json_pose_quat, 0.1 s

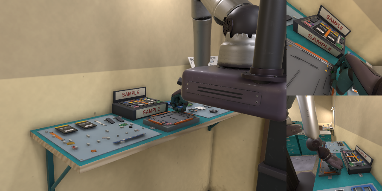R 488 -279 19, 0 0 -100, 99 -11 0, 0, tips 18 35 106, 19 56 108, 7 44 65, -10 41 58, -22 41 52. Base. Camera -255 677 355, 70 -68 -21, -69 -72 3
{"arm": {"position": [0.488, -0.279, 0.019], "rotation": [0.001, 0.745, 0.667, 0.000], "gripper": 0.000, "thumb": [0.018, 0.035, 0.106], "index": [0.019, 0.056, 0.108], "middle": [0.007, 0.044, 0.065], "ring": [-0.010, 0.041, 0.058], "little": [-0.022, 0.041, 0.052]}, "base": [0.000, 0.000, 0.000]}

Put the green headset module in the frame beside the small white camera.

{"arm": {"gripper": 0.005, "thumb": [0.018, 0.033, 0.106], "index": [0.018, 0.061, 0.108], "middle": [0.007, 0.043, 0.068], "ring": [-0.010, 0.041, 0.060], "little": [-0.022, 0.040, 0.054]}}
